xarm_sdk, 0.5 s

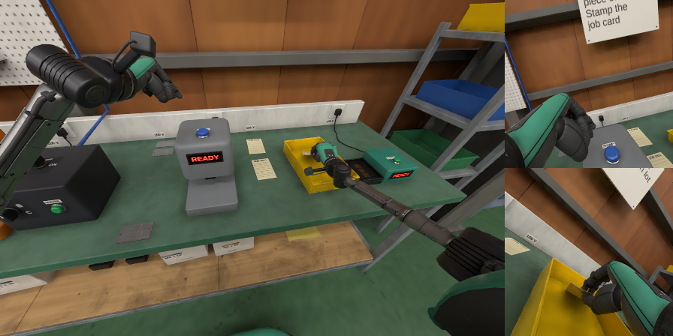R 674 -404 70, 69 -12 -72, 71 -12 70, 0, tips 15 41 124, 24 53 125, 6 53 125, -10 43 56, -22 42 51. L 587 89 382, 50 -45 -74, -86 -13 -50, 0, tips 21 -44 80, 17 -47 124, 6 -44 74, -10 -40 67, -22 -39 60. Camera 106 -15 533, 74 -14 -65, -18 -98 1
right.set_servo_cartesian([674.2, -403.6, 70.4, 135.9, 0.2, 80.5])
right.set_gripper_position(0)
right.move_thumb(14.9, 41.1, 123.5)
right.move_index(23.9, 53.0, 124.9)
right.move_middle(6.4, 53.3, 124.5)
right.move_ring(-9.9, 43.1, 55.9)
right.move_little(-21.8, 41.6, 51.3)
left.set_servo_cartesian([586.8, 89.2, 381.7, -146.3, -26.7, -98.1])
left.set_gripper_position(0)
left.move_thumb(21.0, -44.1, 80.2)
left.move_index(17.3, -47.1, 124.3)
left.move_middle(5.7, -43.8, 73.9)
left.move_ring(-9.7, -40.4, 66.5)
left.move_little(-22.3, -38.7, 59.7)

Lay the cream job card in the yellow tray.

right.set_servo_cartesian([661.6, -400.7, 45.6, 144.2, 0.1, 80.4])
right.move_thumb(16.1, 46.7, 121.7)
right.move_index(22.4, 49.4, 123.5)
right.move_middle(6.2, 50.3, 123.1)
right.move_ring(-10.0, 43.4, 55.6)
right.move_little(-21.2, 41.2, 51.7)
left.set_servo_cartesian([587.1, 89.0, 381.3, -146.4, -26.7, -98.1])
left.move_thumb(20.9, -44.1, 80.2)
left.move_index(17.0, -47.8, 124.8)
left.move_middle(5.7, -43.8, 73.8)
left.move_ring(-9.9, -39.6, 66.8)
left.move_little(-22.3, -38.4, 60.3)
